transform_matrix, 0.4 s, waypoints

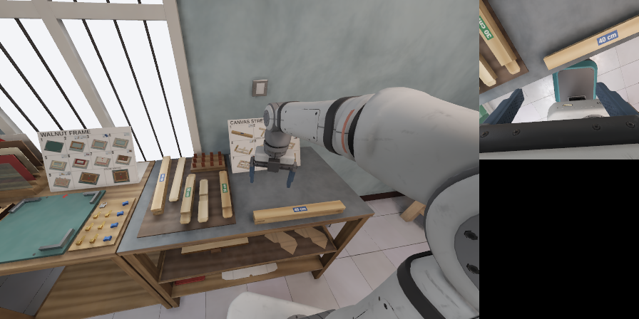R 408 135 241, 0 0 -100, 0 -100 0, 110. Base. Camera 9 166 618, 79 15 -60, 18 -98 0
matrix: 1.000 0.000 0.001 0.408 0.000 -1.000 0.000 0.135 0.001 0.000 -1.000 0.241; gripper: 0.110
base: 0.000 0.000 0.000

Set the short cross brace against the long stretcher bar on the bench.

matrix: 1.000 0.000 0.000 0.408 0.000 -1.000 0.000 0.135 0.000 0.000 -1.000 0.240
base: 0.064 -0.001 0.056
